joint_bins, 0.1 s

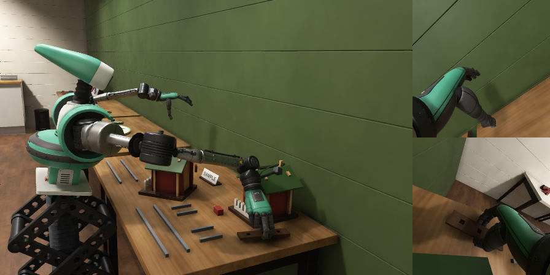R joints 103 62 -110 69 61 -85 119, 545 -575 24, 9 -2 -100, -25 -97 0, 33, tips 15 22 124, 24 70 126, 6 70 125, -10 42 56, -22 41 51. L joints 116 81 -91 119 54 -44 48, 593 280 290, 54 -8 -84, -83 12 -55, 96, tips 15 18 120, 21 -111 122, 4 -111 123, -13 -112 119, -28 -109 99. Torso joints 196. Base. Camera -86 -1433 576, 42 88 -23, 90 -43 2

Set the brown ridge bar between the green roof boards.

141 129 119 131 132 124 126 48 128 128 128 128 128 128 128 128 128 128 128 128 128 128 128 129 128 129 128 129 127 127 255 128 128 128 128 128 128 128 128 128 128 128 128 128 128 128 127 128 128 128
